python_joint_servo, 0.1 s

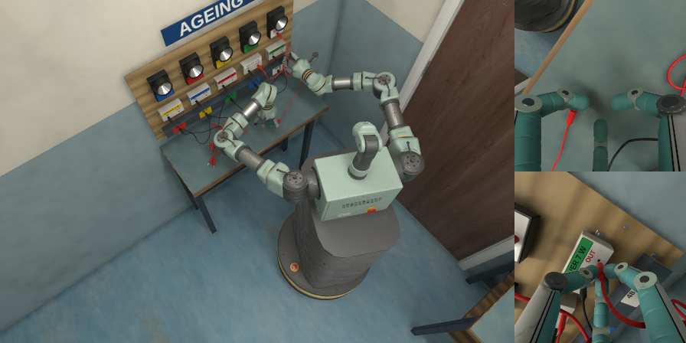R joints 96 10 -108 81 14 -53 -58, 746 88 1019, 91 41 -9, -8 -4 -100, 6, tips 0 -10 147, 11 7 147, -6 6 145. L joints 76 42 -70 100 -144 127 109, 507 234 837, 0 1 -100, -15 99 1, 30, tips 0 23 133, 20 -11 133, -20 -11 133. Torso joints 261. Base. Camera -474 415 2298, 45 -5 -89, -18 -98 -3
right.servo_j([1.677, 0.170, -1.890, 1.417, 0.240, -0.928, -1.020])
right.gripper.move(0.006)
right.move_thumb(0.000, -0.010, 0.147)
right.move_index(0.011, 0.007, 0.147)
right.move_middle(-0.006, 0.006, 0.145)
left.servo_j([1.323, 0.734, -1.228, 1.752, -2.521, 2.222, 1.896])
left.gripper.move(0.030)
left.move_thumb(0.000, 0.023, 0.133)
left.move_index(0.020, -0.011, 0.133)
left.move_middle(-0.020, -0.011, 0.133)
torso.move(0.261)
base.move(0.000, 0.000, 0.000)

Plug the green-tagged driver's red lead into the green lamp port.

right.servo_j([1.669, 0.134, -1.898, 1.329, 0.225, -0.869, -1.030])
right.gripper.move(0.004)
right.move_thumb(0.000, 0.007, 0.137)
right.move_index(-0.011, -0.006, 0.132)
right.move_middle(0.011, -0.007, 0.132)
left.servo_j([1.317, 0.626, -1.253, 1.677, -2.535, 2.193, 2.045])
left.gripper.move(0.029)
left.move_index(0.020, -0.011, 0.132)
